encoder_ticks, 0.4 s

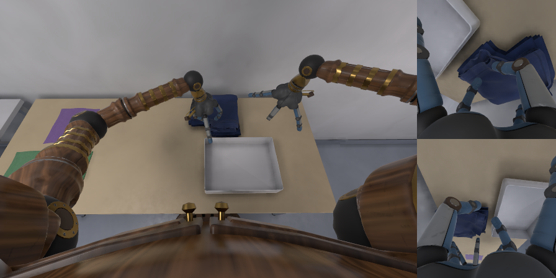R joints 67 86 -109 110 87 -66 -98, 604 -345 1010, 0 17 -99, -76 64 10, 42, tips 0 -30 179, 146 0 157, 0 31 179, -145 0 159. L joints 32 57 -91 97 63 -80 -26, 631 -30 935, 0 -26 -97, 0 97 -26, 41, tips 0 31 179, 146 0 157, 0 -30 179, -146 0 158. Torso joints 480. Base. Camera 102 -4 1705, 47 -1 -89, -3 -100 0
2815,3032,807,3296,3037,1292,935,42,0,-30,179,146,0,157,0,31,179,-145,0,159,2410,2693,1012,3153,2766,1143,1752,41,0,31,179,146,0,157,0,-30,179,-146,0,158,480,0,0,2048

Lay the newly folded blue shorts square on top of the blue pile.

2820,3029,808,3298,3046,1288,943,41,0,-31,179,146,0,157,0,31,179,-146,0,157,2411,2682,1004,3141,2756,1154,1745,41,0,31,179,146,0,157,0,-30,179,-146,0,158,480,0,0,2048
